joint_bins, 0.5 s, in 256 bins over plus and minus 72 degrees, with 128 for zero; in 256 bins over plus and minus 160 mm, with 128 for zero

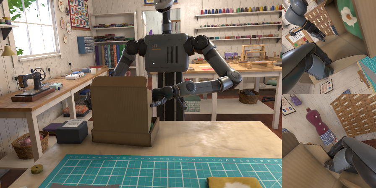R joints 2 35 -25 110 -34 -54 150, 628 -273 185, 89 31 -34, 33 -94 -1, 0, tips 17 39 123, 24 53 125, 6 54 124, -13 54 120. L joints 24 43 -49 109 24 -7 -63, 622 6 186, 95 -26 -14, 26 96 0, 0, tips 16 -37 123, 24 -51 125, 6 -52 123, -13 -51 121. Torso joints 778. Base. Camera 1529 218 470, -93 -26 -24, -26 97 -4

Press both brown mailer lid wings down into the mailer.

128 124 125 129 122 122 129 0 129 128 128 128 128 128 128 128 128 128 128 128 114 108 138 131 109 114 125 0 128 128 129 128 128 128 128 128 128 128 128 128 128 128 128 128
